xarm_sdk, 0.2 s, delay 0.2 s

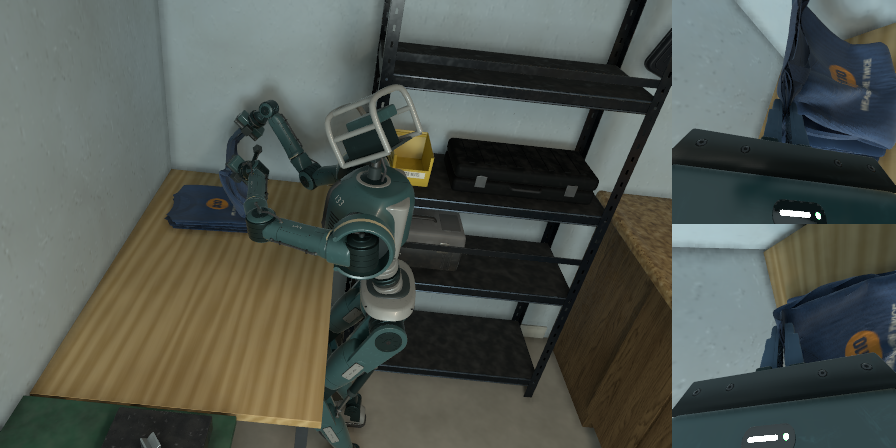R 557 -557 1070, 67 -12 -73, -74 -2 -67, 5. L 521 -330 1060, 59 -70 -40, -66 -12 -74, 7. Base. Camera 136 1404 2025, -1 -83 -55, -99 -5 9
right.set_servo_cartesian([556.8, -557.1, 1070.4, -137.3, -6.0, -94.1])
right.set_gripper_position(38)
left.set_servo_cartesian([520.6, -330.2, 1060.4, -118.4, -32.5, -124.0])
left.set_gripper_position(51)
base.move(0.0, 0.0, 0.0)

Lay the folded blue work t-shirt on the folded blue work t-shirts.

right.set_servo_cartesian([588.0, -554.3, 1047.4, -145.0, -6.9, -92.2])
right.set_gripper_position(16)
left.set_servo_cartesian([551.1, -324.8, 1036.2, -114.6, -31.2, -126.5])
left.set_gripper_position(31)
base.move(-0.1, 0.0, 0.0)
